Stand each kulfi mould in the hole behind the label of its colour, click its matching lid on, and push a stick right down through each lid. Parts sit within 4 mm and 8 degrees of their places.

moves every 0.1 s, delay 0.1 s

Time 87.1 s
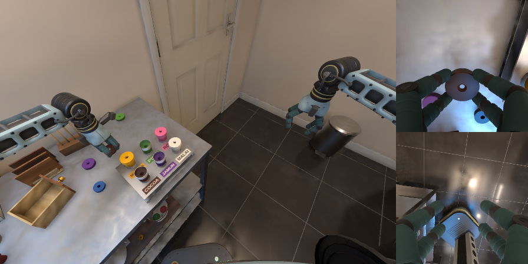C550 R598612354501600500585500447048t519468631i519532632m481532631r481468631e618557280 L416626339503600505584501445026t519521629i519479630m481479630r481522630e384562267 E492550

L534457465504515496500
L540466459504515496500
L544476455504514496500
L546483453503514495500
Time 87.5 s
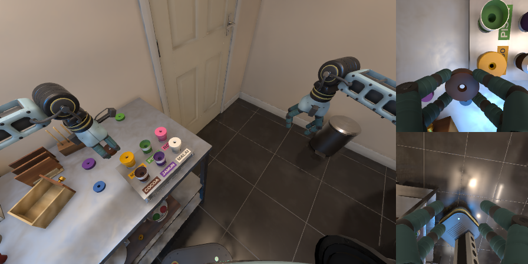C550 R598612355501600500585500447048t519468631i519532632m481532631r481468631e618557280 L427612327508599510573501431026t519521629i519479630m481479630r481522630e380557259 E492550

L547490453503514495500
L545497455503514495500
L536508464502513495500
L525516474501510496500
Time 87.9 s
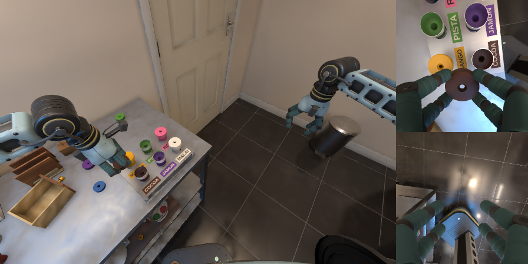C550 R598612355501600500585500447048t519468631i519532632m481532631r481468631e618557281 L443609312514598513561502421026t519521629i519479630m481479630r481522630e378557255 E492550

L513515485500506497500
L506508493500503498500
hold
L500500499
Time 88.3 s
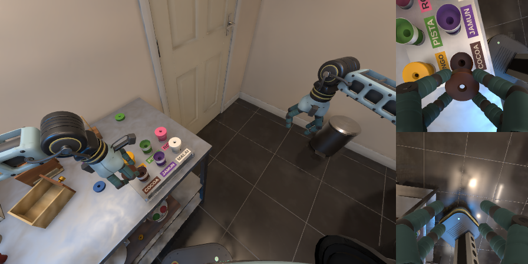C550 R598612355501600500585499447048t519468631i519532632m481532631r481468631e618557281 L448613307518598513555501416026t519521629i519479630m481479630r481522630e377558254 E492550

hold
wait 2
L504506503502500499500e501498504
L508511506e502501508
L511514508503500499500
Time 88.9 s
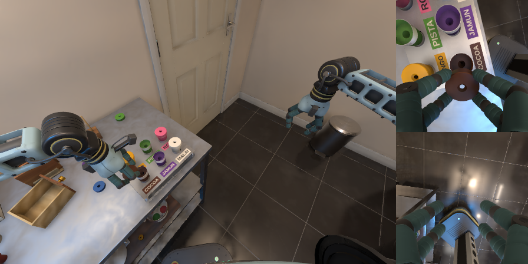C550 R598612355501600500585499447048t519468631i519532632m481532631r481468631e618557281 L449614308519597513555501416026t519521629i519479630m481479630r481522630e377558254 E492550

L511512507
L511508507
L510504506
L507502503
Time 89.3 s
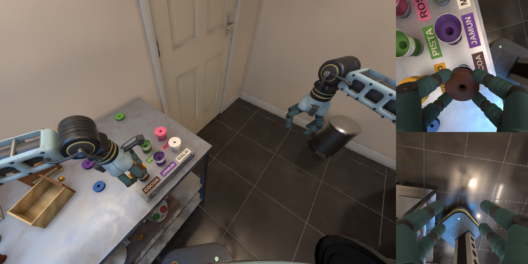C550 R598612355501600500585499447048t519468631i519532632m481532631r481468631e618557280 L453617311519597515555502416026t519521629i519479630m481479630r481522630e379559258 E492550

L503503501499500500500
L501503500496499505500
L501502500492500511500
L502502501490500516500t499478491i501536480m501536480r501463479
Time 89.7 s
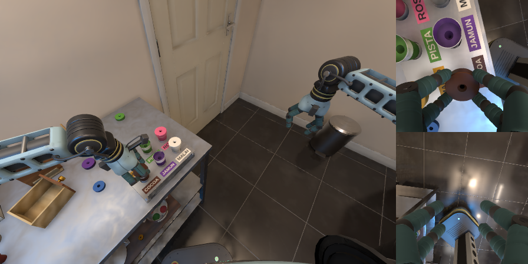C550 R598612355501600500585499447048t519468631i519532632m481532631r481468631e618557281 L454618312517598513555501416026t519521629i519479630m481479630r481522630e381560261 E492550

L502503501489500517500
L502506500492500513500
L501509498
L500512497
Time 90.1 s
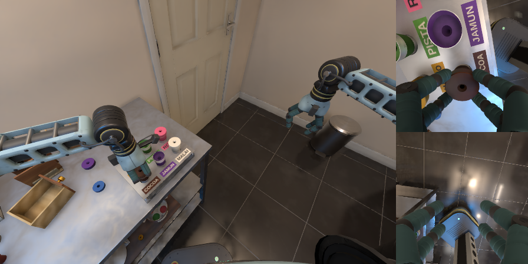C550 R598612355501600500585499447048t519468631i519532632m481532631r481468631e618557280 L454620312499600501555501416026t519521629i519479630m481479630r481522630e388560272 E492550

L499514497
L499514498
hold
hold
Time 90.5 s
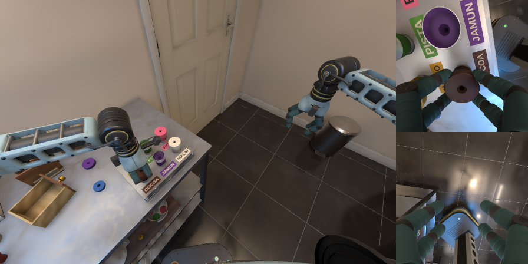C550 R598612355501600501585500447048t519468631i519532632m481532631r481468631e618557281 L454621313498600501555502416025t519520629i519479630m481479630r481521630e389561274 E492550

hold
L499507498
L499503498t499483494i500528487m500528487r500472487
L499502498t500494498i500510497m500510497r500490497
L499501498t500501500i500499500m500499500r500501500
L499501498t500503500i500497500m500497500r500503500
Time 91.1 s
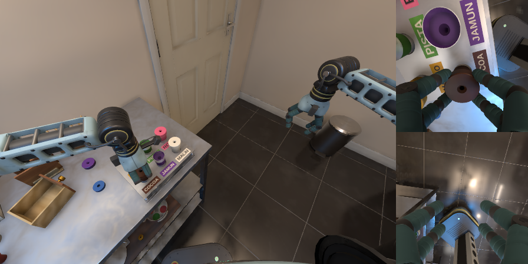C550 R598612355501600500585500447048t519468631i519532632m481532631r481468631e618557281 L454621312498600501555502416026t519521629i519478630m481479630r481521630e389561274 E492550

L499499498t500505500i500496500m500496500r500504500
L499489499t499509501i500492500m500491500r500508500
L497477499t499511502i500491501m500490501r500510501
L489470502500498500500t499506502i500493501m500493501r500507501
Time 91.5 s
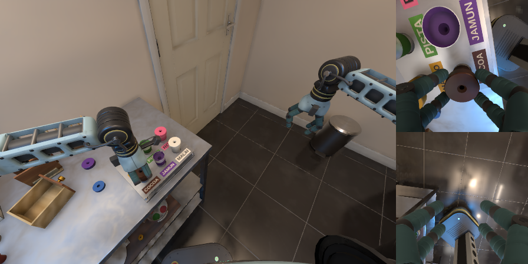C550 R598612355501600500585500447048t519468631i519532632m481532631r481468631e618557280 L454620312498600501555501416037t520526629i519473630m481474630r481526630e389560273 E492550

L478471505500496500500i500497501m500497501r500503501
L462479510500494500500
L449488514500492499500
L441496516500492500500
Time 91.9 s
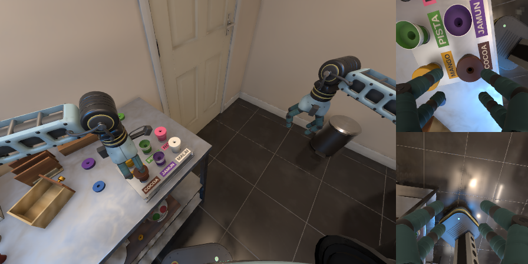C550 R598612355501600500585500447048t519468631i519532632m481532631r481468631e618557280 L448611314498600501558501418049t519532631i519467631m481467631r481532631e385557270 E492550

L438502517500492500500
L437504517500492500500
L437506517500492500500
L438508517500492500500e493499484
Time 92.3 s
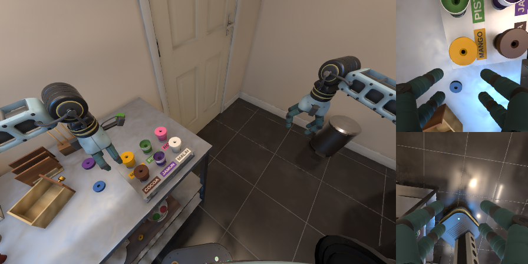C550 R598612355501600500585500447048t519468631i519532632m481532631r481468631e618557280 L428610320499600500565500424049t519532631i519467631m481467631r481532631e380556260 E492550

L439512517501492501500e495500488
L440518517501492501500e498501495
L443525516501491501500
L450534514500492500500
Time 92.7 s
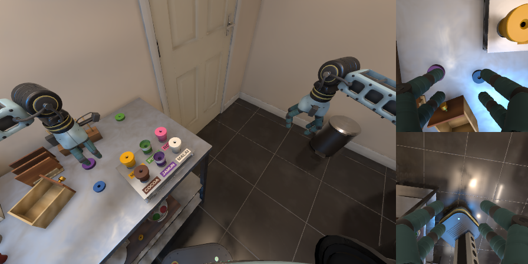C550 R598612355501600500585500447048t519468631i519532632m481532631r481468631e618557280 L407615326500600500572500431049t519532631i519467631m481467631r481532631e378556255 E492550

L460542511500492500500
L474545507501494500500
L486542503501495501500
L495528501
